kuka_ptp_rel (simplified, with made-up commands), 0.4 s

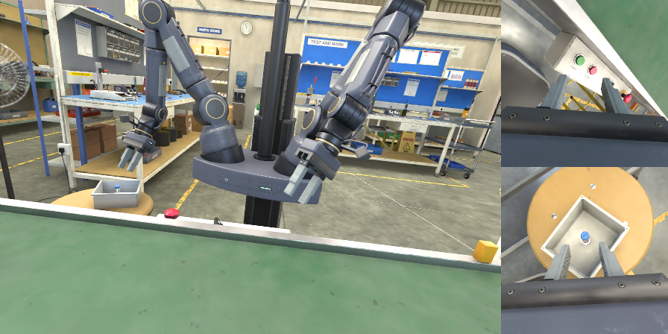R joints 45 15 -33 143 113 35 9, 228 -433 773, 53 -15 -84, -27 -96 0, 42. L joints 24 7 19 140 10 9 31, 359 172 857, 40 -34 -85, 65 -55 53, 50. Torso joints 435. Camera 908 201 1089, -92 -25 -31, -29 95 10

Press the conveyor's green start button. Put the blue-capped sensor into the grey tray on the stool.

R: PTP_REL {A1 -0.13, A2 -0.36, A3 0.00, A4 0.09, A5 -0.19, A6 -0.28, A7 0.24}
